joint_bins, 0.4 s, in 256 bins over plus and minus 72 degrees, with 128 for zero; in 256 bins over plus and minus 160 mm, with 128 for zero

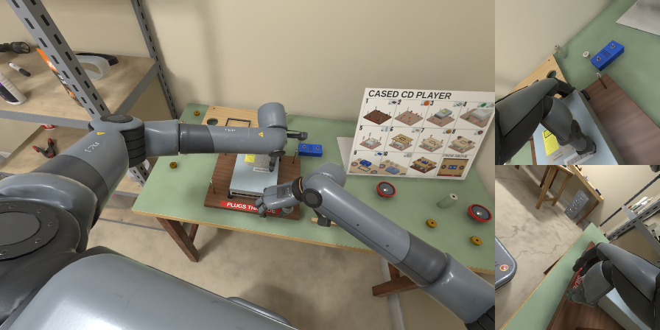R joints 33 34 -60 108 67 -60 -44, 416 49 869, 7 5 -100, -26 96 3, 36, tips 17 21 123, 26 73 125, 6 73 124, -13 40 67. L joints 54 42 -72 91 46 -70 76, 602 105 891, -28 -5 -96, -94 -18 28, 96, tips 18 8 122, 29 -105 124, 6 -107 125, -13 -40 67. Torso joints 747. Base. Camera 119 24 1494, 57 20 -80, 34 -94 0

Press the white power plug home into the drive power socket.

127 129 128 130 127 128 129 95 128 128 128 128 128 128 128 128 128 128 128 128 128 128 128 127 128 128 127 219 128 128 128 128 128 128 128 128 128 128 128 128 128 128 128 128
